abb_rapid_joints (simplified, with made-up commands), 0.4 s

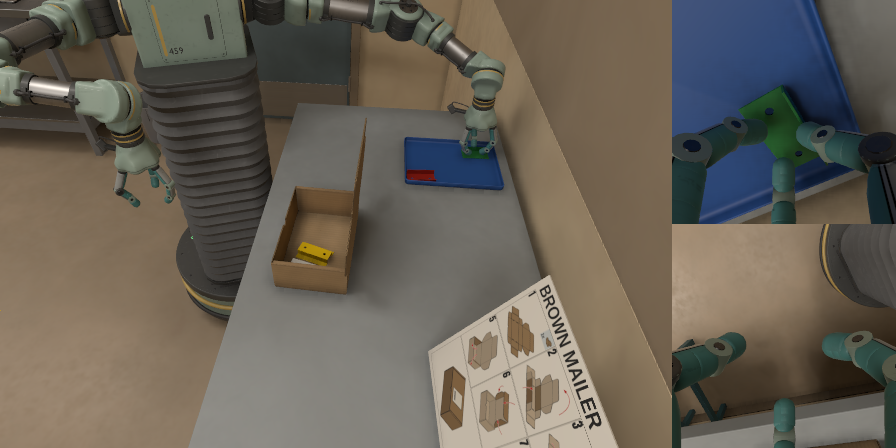R joints 96 35 -105 114 -118 93 115, 442 -140 141, 0 0 -100, -45 90 0, 64, tips 0 -40 147, 34 20 146, -34 20 147. L joints 61 79 -87 45 -102 77 107, 323 773 30, -1 10 -99, -96 29 4, 26, tips 0 19 145, 19 -12 147, -18 -11 147. Torso joints 387. Base. Camera 1266 93 802, -68 17 -72, 24 97 0
T_ROB_R: MoveAbsJ [96.1,34.7,-104.5,114.1,-118.1,93.2,114.5], v10, fine, tool0;
T_ROB_R: g_MoveTo 63.8;
T_ROB_R: Set_thumb [0.0,-39.9,146.6];
T_ROB_R: Set_index [34.4,20.3,146.5];
T_ROB_R: Set_middle [-34.3,20.3,146.7];
T_ROB_L: MoveAbsJ [61.3,78.6,-87.3,44.9,-102.3,76.9,106.6], v10, fine, tool0;
T_ROB_L: g_MoveTo 26.1;
T_ROB_L: Set_thumb [0.0,19.3,145.3];
T_ROB_L: Set_index [19.3,-11.5,147.1];
T_ROB_L: Set_middle [-18.5,-10.9,146.5];
Set_torso [386.9];
Set_base [0.0,0.0,0.0];

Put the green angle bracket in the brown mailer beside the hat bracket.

T_ROB_R: MoveAbsJ [96.1,34.4,-104.5,113.8,-118.0,93.3,114.4], v10, fine, tool0;
T_ROB_R: Set_thumb [0.0,-40.2,146.7];
T_ROB_R: Set_index [35.0,20.4,146.8];
T_ROB_R: Set_middle [-34.3,20.4,146.6];
T_ROB_L: MoveAbsJ [58.6,78.5,-86.3,43.6,-97.6,74.0,105.3], v30, fine, tool0;
T_ROB_L: g_MoveTo 27.9;
T_ROB_L: Set_thumb [0.0,21.4,147.1];
T_ROB_L: Set_index [19.9,-12.1,147.1];
T_ROB_L: Set_middle [-19.3,-11.2,146.6];
Set_base [-0.1,0.0,0.0];
